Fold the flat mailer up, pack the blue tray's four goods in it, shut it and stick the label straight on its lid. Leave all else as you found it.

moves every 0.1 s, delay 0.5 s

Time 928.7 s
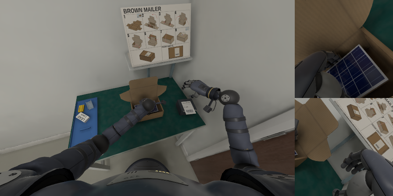C552 R564618354484587546436455563050t515514625i521579626m504579625r488580622l472582609e599621249 L500666352500600498522498402096t515507624i520394621m504396625r487397622l472398603e444623275 E500552

L500502500m501515501r501507501
hold
Lt498483503m501511501r501505501
Lt499494501i500501500m500504500r500502501
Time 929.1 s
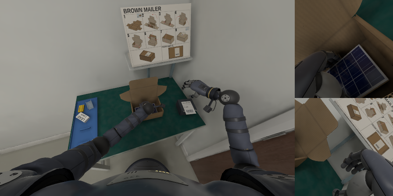C552 R564618354484587546436455563050t515514625i521579626m504579625r488580622l472582609e599621248 L500675352500600498522498402096t515507624i520394621m504396625r487397622l472398603e445624274 E500552

Lt500501500i500499499m500499500r500499500l500499499
L499502500t500501499i500497498m500497500r500498499l500498498
Lt500501500r500498499l500498499
Li500499500
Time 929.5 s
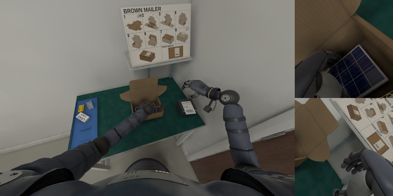C552 R564618354484587546436455563050t515514625i521579626m504579625r488580622l472582609e599621249 L500675353500600499522499402096t515507624i520394621m504396625r487397622l472398603e445624274 E500552

Li500503502
Li500505503
Li500507503
Li500506503l500499499
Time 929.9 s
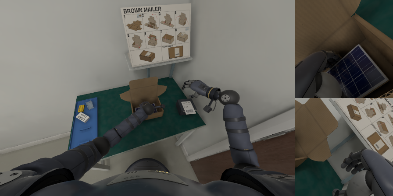C552 R564618354484587546436455563050t515514625i521579626m504579625r488580622l472582609e599621249 L500675353500600499522499402096t515509624i520393621m503396625r487396622l472397603e445624274 E500552

Li500506503m500498500
Li500506502
Li500506502l499497498
Li500506502
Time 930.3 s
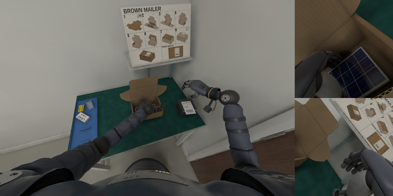C552 R564618354484587546436455563050t515514625i521579626m504579625r488580622l472582609e599621249 L500675353500600499522499402096t515509624i520394621m504394625r487394622l472396602e445624274 E500552

Lm500498500l499497498
Li500506501l499497498
hold
Lt500498501i500506501m500497500
